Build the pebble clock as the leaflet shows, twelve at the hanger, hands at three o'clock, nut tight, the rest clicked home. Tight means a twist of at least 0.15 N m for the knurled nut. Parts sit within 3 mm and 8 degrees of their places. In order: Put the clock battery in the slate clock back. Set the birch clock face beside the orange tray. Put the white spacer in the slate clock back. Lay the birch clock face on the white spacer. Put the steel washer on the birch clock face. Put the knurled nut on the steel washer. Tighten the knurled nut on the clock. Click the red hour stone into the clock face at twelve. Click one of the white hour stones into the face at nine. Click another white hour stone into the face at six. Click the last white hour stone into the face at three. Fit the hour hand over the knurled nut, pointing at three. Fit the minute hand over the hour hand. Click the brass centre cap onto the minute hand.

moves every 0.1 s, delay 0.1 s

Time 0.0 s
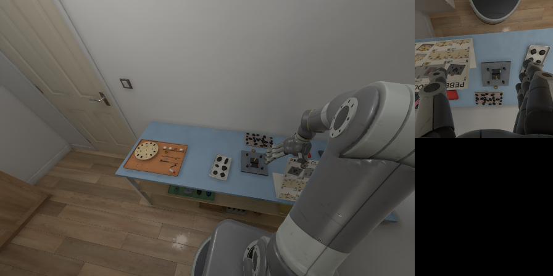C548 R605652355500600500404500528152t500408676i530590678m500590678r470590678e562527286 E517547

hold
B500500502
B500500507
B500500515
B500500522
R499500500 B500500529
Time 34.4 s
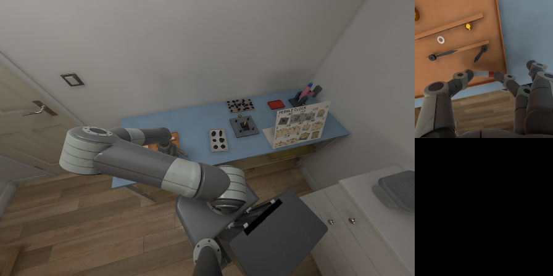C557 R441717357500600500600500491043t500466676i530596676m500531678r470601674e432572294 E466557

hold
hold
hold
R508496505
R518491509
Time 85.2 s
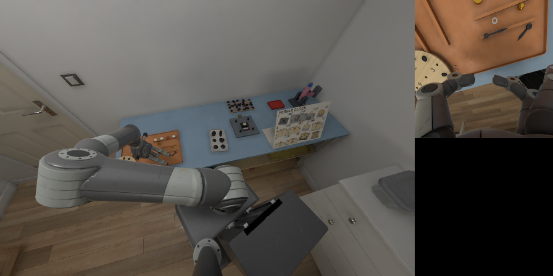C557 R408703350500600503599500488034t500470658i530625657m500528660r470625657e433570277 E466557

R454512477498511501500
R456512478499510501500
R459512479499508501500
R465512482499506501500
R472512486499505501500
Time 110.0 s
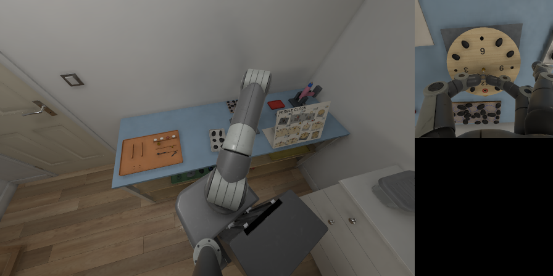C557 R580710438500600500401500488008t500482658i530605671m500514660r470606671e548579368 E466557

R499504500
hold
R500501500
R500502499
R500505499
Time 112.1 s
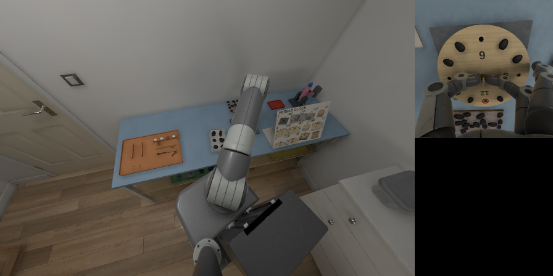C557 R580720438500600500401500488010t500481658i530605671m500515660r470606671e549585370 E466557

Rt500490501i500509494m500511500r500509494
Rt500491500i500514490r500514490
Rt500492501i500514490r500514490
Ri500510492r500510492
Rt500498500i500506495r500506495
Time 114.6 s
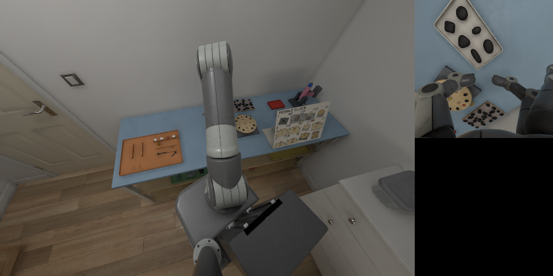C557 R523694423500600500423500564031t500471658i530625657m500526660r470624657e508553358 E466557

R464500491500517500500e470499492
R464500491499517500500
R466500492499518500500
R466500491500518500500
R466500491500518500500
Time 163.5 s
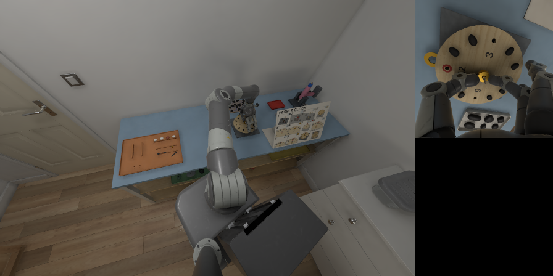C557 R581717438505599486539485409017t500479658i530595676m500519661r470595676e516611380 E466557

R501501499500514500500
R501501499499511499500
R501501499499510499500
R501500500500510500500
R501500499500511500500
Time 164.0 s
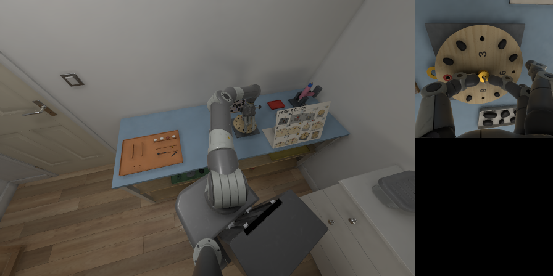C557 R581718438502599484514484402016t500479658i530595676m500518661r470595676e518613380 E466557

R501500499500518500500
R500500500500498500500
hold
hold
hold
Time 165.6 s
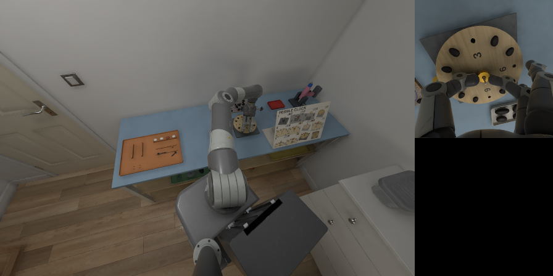C557 R581718438499599485493485401017t500479658i530595676m500519662r470595676e520614380 E466557

R500500500500506500500
hold
hold
R499500500500505500500
R500500500500509500500
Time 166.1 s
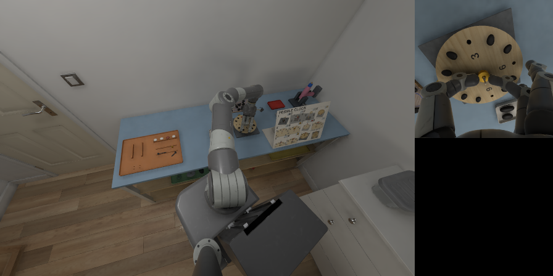C557 R581717438497599485483485403017t500479658i530595676m500519662r470595676e520615380 E466557

R500500500499510500500
R500500500499509500500
hold
R500500500500502500500
hold
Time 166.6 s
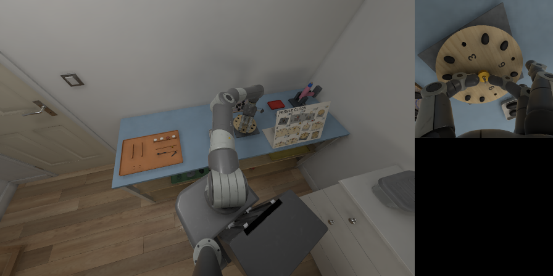C557 R581718438495599485470484406016t500479658i530595676m500519661r470595676e521616380 E466557

hold
Rt500508496m500485491
R500501500500499499500t500499500m500499500
R500501500500496499500t500498500m500501500
R500501500500490500500t500497500m500503500
R500501500500472500500t500496500m500505500
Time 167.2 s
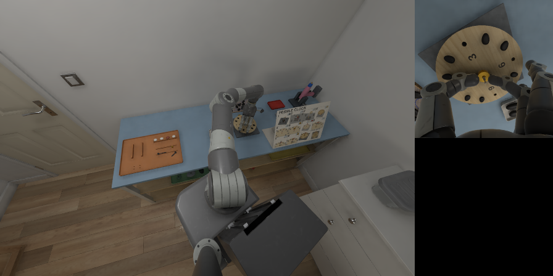C557 R581718438496599485472485405017t500478658i530595676m500519661r470595676e521615380 E466557

R500500500500454500500t500495500i500508496m500507500r500508496
R498499500500447500500i500516491m500504499r500519490e485489500
R499499500500446500500t500498500i500517490r500520488
R499500499500446499500i500516490m500500499r500518488
R499499499500446499500i500512491r500512491
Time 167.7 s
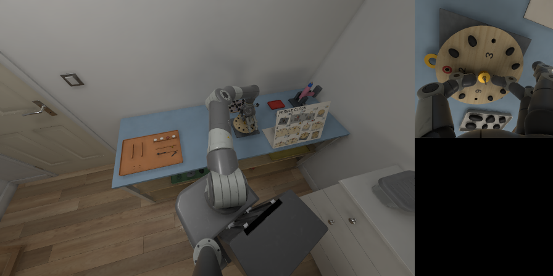C557 R581718438507599487551485415028t500473658i530608669m500525661r470611668e515610380 E466557

R499499499500447500500i500510492r500508493
R500499500500449500500i500507494
R500499499500461499500r500502498
R500499499500476499500i500503498
R499500500500489500500r500501499
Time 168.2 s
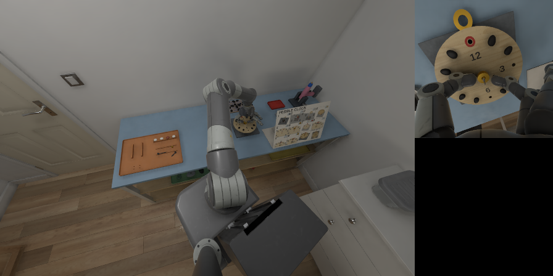C557 R581718438515599498598485488028t500473658i530623658m500525660r470623658e513596378 E466557

hold
hold
hold
R500500500t500503500m500496500
Rt500505500m500495500
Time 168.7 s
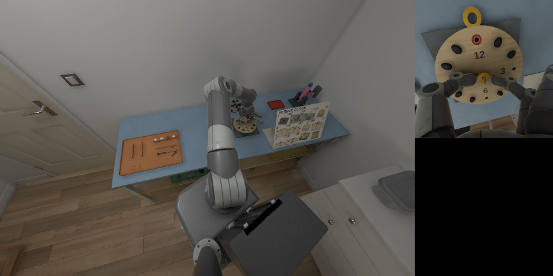C557 R581718438516599501599484503028t500473658i530625657m500525660r470624657e514594378 E466557

R500500500500501500500m500495500
Rt500504500m500495500
R500500500500501500500t500503500m500495500
Rt500503500m500495500
R500500500500503500500t500501498i500499501m500495497r500499501
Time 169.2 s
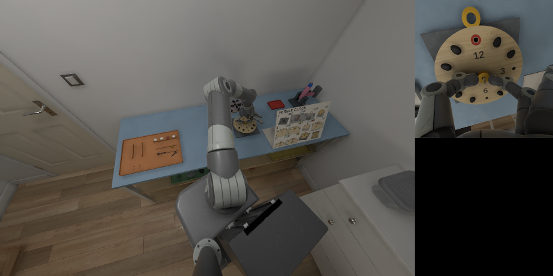C557 R581718438516599500599484502017t500478658i530625657m500518661r470624657e514594378 E466557

R500500500500506500500t500507495i500496504m500486491r500496504
R500501500500515500500t500513492i500492507m500477485r500493505
R500500500500525500500t500514492i500491507m500475484r500492506
R500500500500529500500t500516491i500492507m500474483r500492506
R500500500500529500500i500492506r500492505
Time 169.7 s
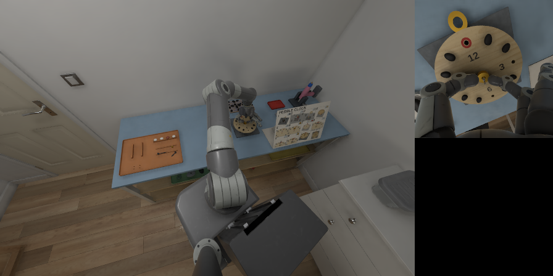C557 R581718438515599496595484473017t500478658i530616664m500518661r470617663e513598378 E466557

R500500500500529500500t500515492i500492505m500474483r500492505
R500500500500529500500i500492505r500492505
R500500500500529500500i500494504m500473482r500494504
R500501500500528499500i500493504r500494504
R500501500500521499500r500493504
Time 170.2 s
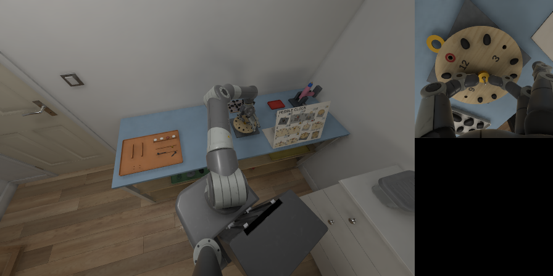C557 R581717438510599488567485427016t500479658i530606671m500518661r470605670e514606380 E466557

R500500500500514500500i500497502r500493504
R500500500500511500500i500497501r500493504
R500500500500499500500
hold
Ri500497501r500498501
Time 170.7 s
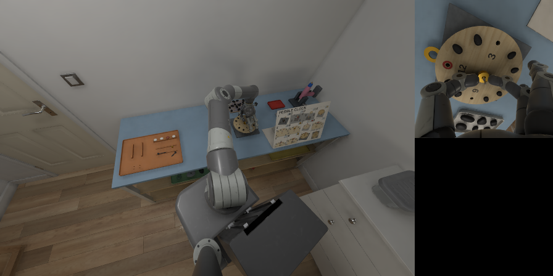C557 R581717438509599487555484418016t500479658i530599675m500518661r470596676e515608380 E466557

Ri500496502
hold
hold
R500500500500503500500
R500500500500507500500
R500500500500509500500
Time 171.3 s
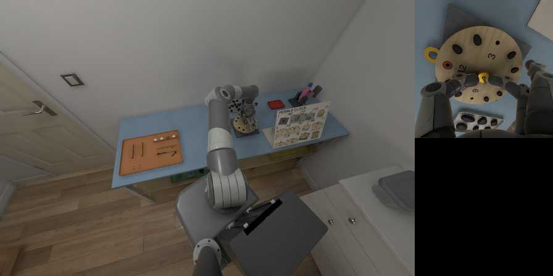C557 R581717438508599487552485416016t500479658i530595677m500518661r470595676e515608380 E466557

R500500500500509500500
R500500500500506500500
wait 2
Rt500509496m500482490
Rt500502499m500497498
Rt500499500m500501500
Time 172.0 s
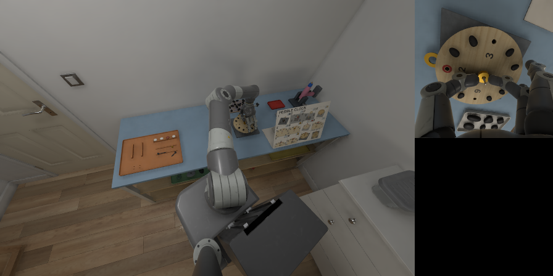C557 R581717438507599486544485412017t500479658i530595677m500519662r470595676e516609380 E466557

Rt500497500m500503500
Rt500495500m500504500
Rt500493500i500507497m500508500r500507497
Ri500517491m500507499r500517491
Ri500521487m500504499r500522486
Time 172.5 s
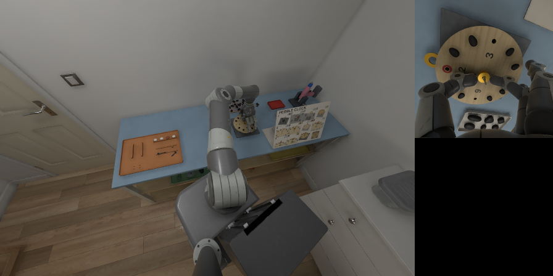C557 R581718438507599486544485411025t500474658i530596676m500523662r470597676e516610380 E466557

Ri500518487m500501499r500519487
Ri500512491r500513490
Ri500509493r500507494
Rr500504497
R499496500i500502498
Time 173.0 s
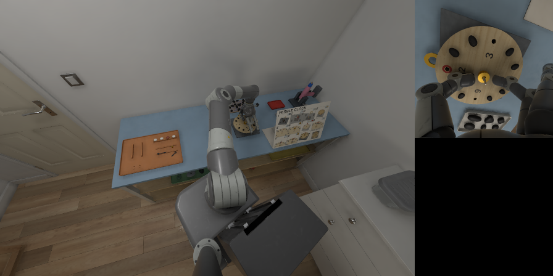C557 R581718438507599486543485411032t500471657i530622659m500527660r470622659e516610380 E466557

R497487499i500501499
R489479498500499500500i500501499
R475477496500494500500i500503497
R463481493500488500500
R454487491500484500500
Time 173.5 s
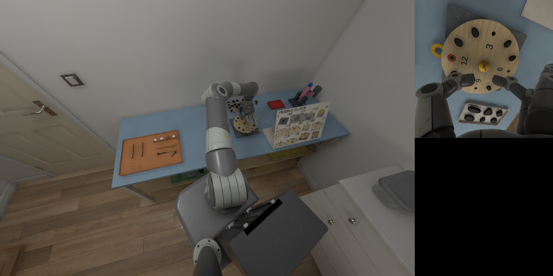C557 R575710437507599487547485413032t500471658i530623659m500527660r470624657e509602379 E466557

R450491490500480500500
R448494490500477501500
R448495491500475501500
R449496490500474501500e466479481
R449496490500473501500
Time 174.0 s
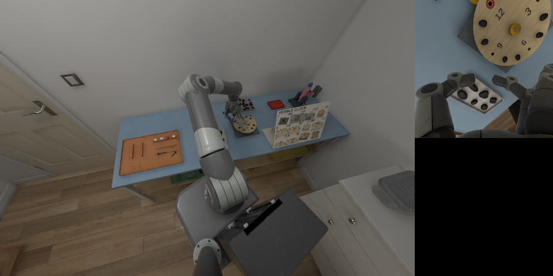C557 R551705432510599492574487435032t500471658i530622659m500527660r470624657e487587371 E466557

R450498490500471501500
R451499491499471502500
R453500491499471502500
R454500491500471502500
R454500491500471502500
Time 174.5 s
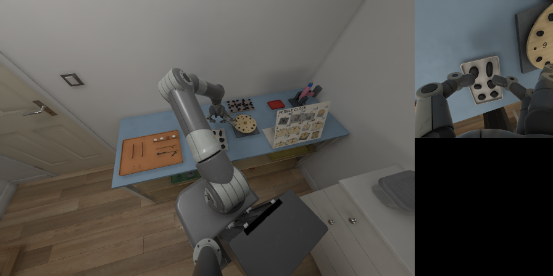C557 R520704427511599499599489490032t500471658i530622659m500527660r470624657e474575359 E466557

R455499491499471502500
R456500491499471502500
R455500492499471502500
R455500491499471502500
R455500491499470502500
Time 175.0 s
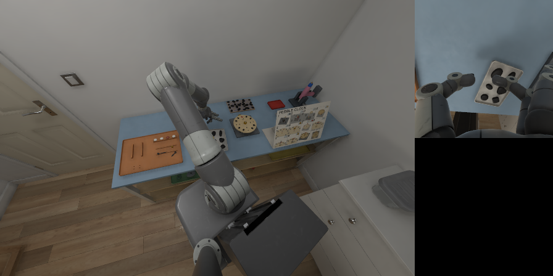C557 R495704422507600503589493546032t500471658i530622659m500527660r470624657e470566352 E466557

R455500491498471501500
R454501492498471501500
R451503491498471502500
R451505491499472502500
R451507491499472501500
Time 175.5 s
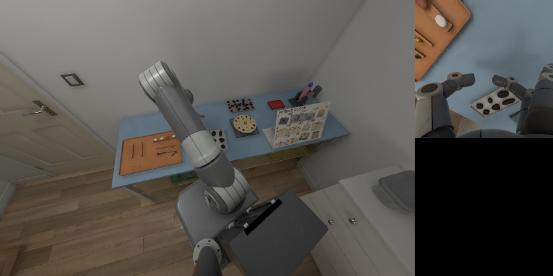C557 R469704417503600503549496587032t500471658i530622659m500527660r470624657e467563347 E466557

R450510491498473501500
R450512491498475501500
R452513491499477500500
R455513491499480500500
R460512492499484501500
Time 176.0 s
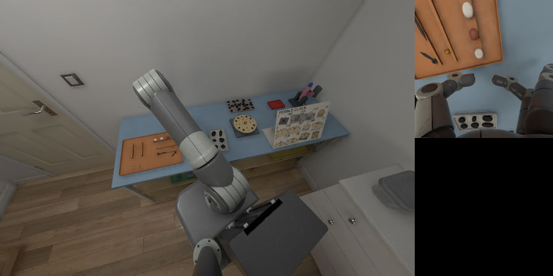C557 R441710411501600501499499600032t500471658i530622659m500527660r470624657e460569345 E466557

R466512494500488501500
R474512496500492501500e487515497
R483512497500495501500e490514499
R491510498500498500500e496509501
R497505499e499504501
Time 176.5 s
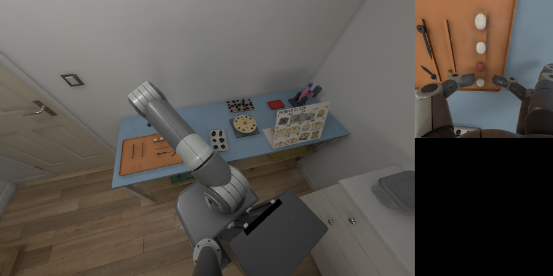C557 R424717408501600500478501598032t500471658i530622659m500527660r470624657e453579345 E466557

hold
hold
R500505497500499501500t500502500i500503497m500498499
R501510495t500503499i500502498m500495498r500499501
R502512495501499501500t500502500i500503497m500498500r500500499
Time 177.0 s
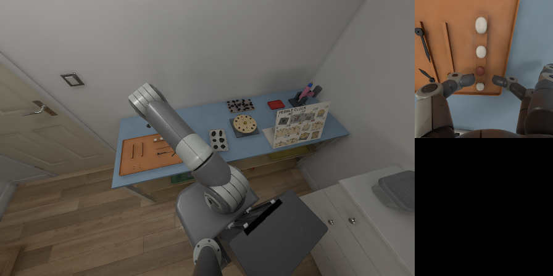C557 R423719408501600500478501597032t500471658i530622659m500527660r470624657e453580345 E466557

R501511497t500503499i500502498m500495498r500498502
R500510499500500500500t500500501i500505496m500501501r500501499
R499507500
R500504500i500503497
Rr500503497
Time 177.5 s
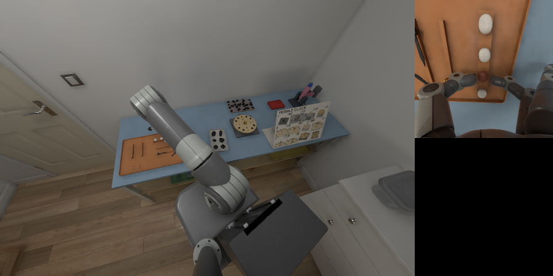C557 R423725406500600500476500597027t500473658i530624658m500523660r470623659e452583346 E466557

hold
hold
Rt500506500m500495500r500503497
hold
Rm500495500
Rt500503500m500495500
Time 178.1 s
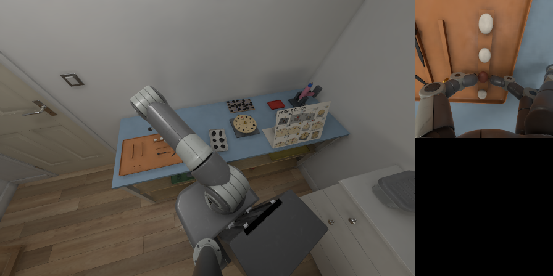C557 R423726406500600500476500597023t500475658i530624657m500522660r470622660e452583346 E466557

Rt500503500m500495500
Rt500503500m500495500
Rt500499499m500499499
Rt500501498i500498502m500497498r500502498
Ri500493506m500496497r500498501
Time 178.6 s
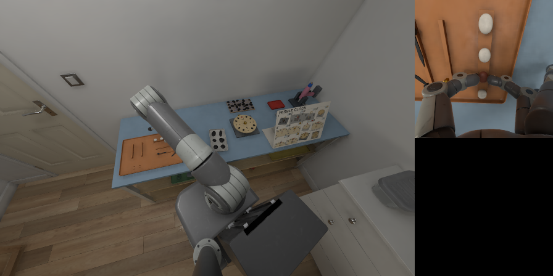C557 R423726406500600500476500597014t500479659i530624657m500516661r470621660e452583346 E466557

Rt500503498i500493506m500496498r500496503
Rt500503499i500492506r500497503
Ri500492506r500499500
R500499500i500492506r500501499
R500498500i500493505r500498501
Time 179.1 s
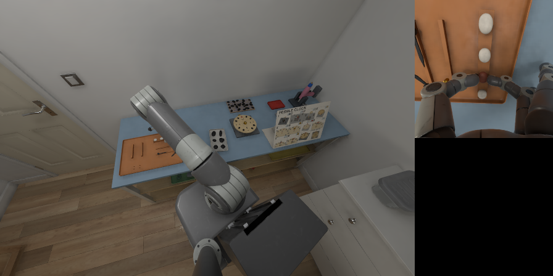C557 R423726406500600500476500597014t500479658i530615665m500516660r470614666e452583346 E466557

R500497500r500494504
R500496500
R500495500
R500493500i500498501r500496502
R500491500
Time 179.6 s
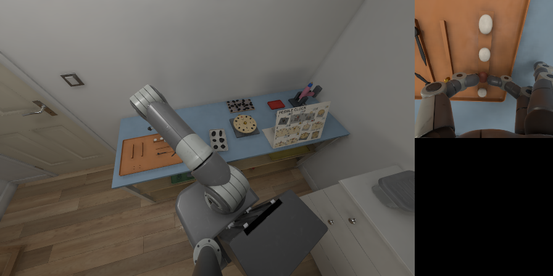C557 R423724406500600500476500597014t500479658i530608670m500516660r470609669e452582346 E466557

R500491500
R500492500
R500493500
R500495500
hold
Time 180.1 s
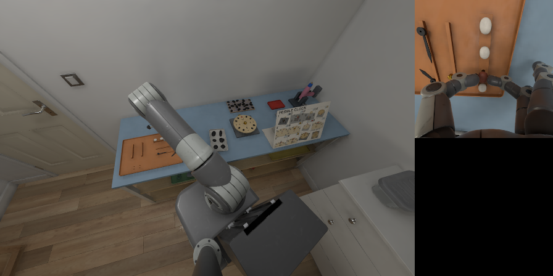C557 R423719406500600500476500597014t500479658i530606671m500516660r470606671e453578345 E466557

hold
hold
R509495503t500504498i500497501m500493497r500498501
R520490506t500505497i500495503r500495503
R530487510i500493503m500492496r500493504
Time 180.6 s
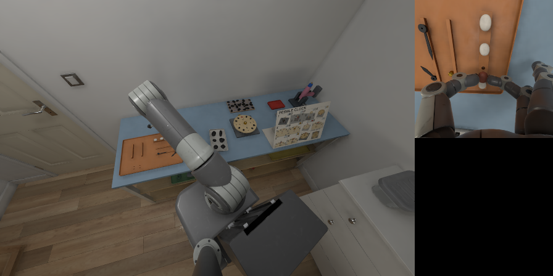C557 R426718407500600500476500597014t500479658i530604671m500516660r470605671e454577345 E466557

R537485513t500506497i500493504r500493504
R543484514i500494503r500494503
R546483515i500496502
R548485515
R548487515
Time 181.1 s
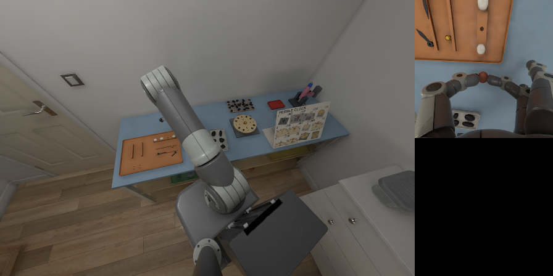C557 R446710414499600500476499597014t500479658i530596676m500516660r470596676e466568350 E466557

R548490516
R548492516
R549495516
R549497517500501500500e523500511
R549499517
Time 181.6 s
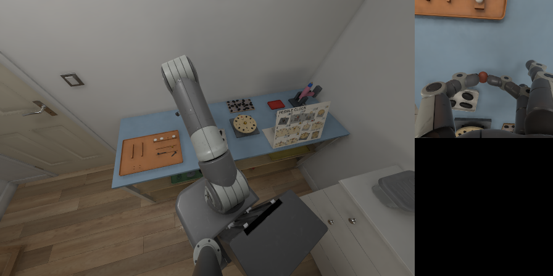C557 R473705422499600500476500597014t500479658i530595676m500516660r470596676e481563356 E466557

R549500516
R550500516
R550500516500501499500
R549500516
R549500516
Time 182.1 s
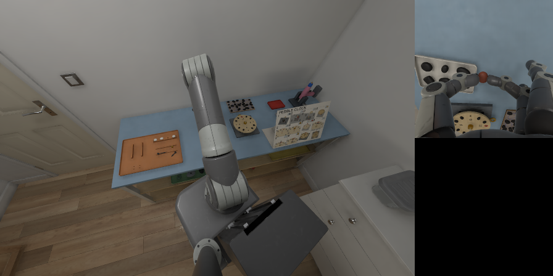C557 R504704433500600500478500598014t500479658i530595676m500516660r470596676e495565363 E466557

R550500516
R550500516
R549501516
R549501516
R549503516
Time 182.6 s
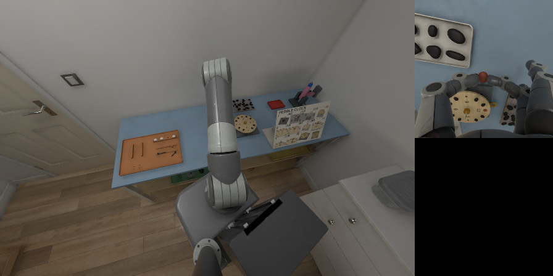C557 R531705442500600500478500598014t500479658i530595676m500516660r470596676e511570369 E466557

R549503516501501500500
R549505516
R548505516
R546506515
R543506514
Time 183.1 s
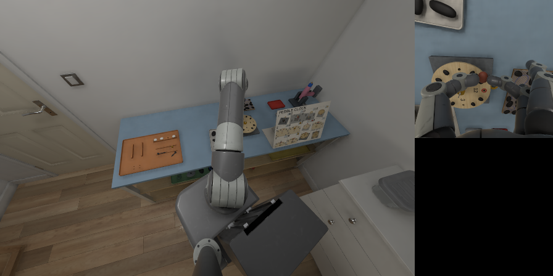C557 R556707450500600500479500598014t500479658i530595676m500516660r470596676e528582374 E466557

R536506512
R529506509
R520508506
R513508504
R506505503
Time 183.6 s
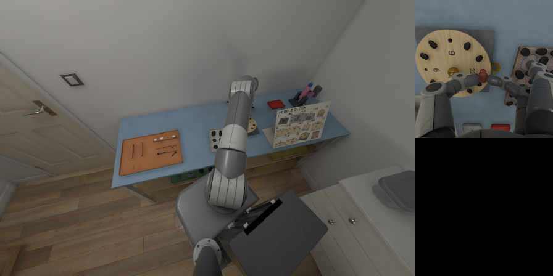C557 R575711456500600500479500598014t500479658i530595676m500516660r470596676e540596376 E466557

R502501501
hold
hold
R500503500
R500506499
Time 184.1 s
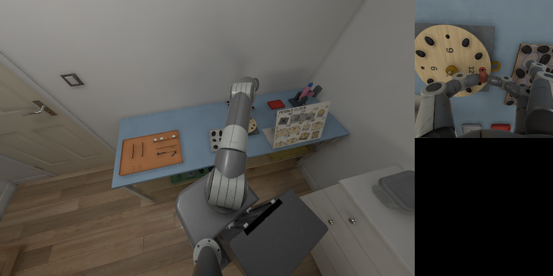C557 R576712457500600500479500598014t500479658i530595676m500516660r470596676e541598376 E466557

R500507499
R500507499
R499506499
R499504499
R500502500
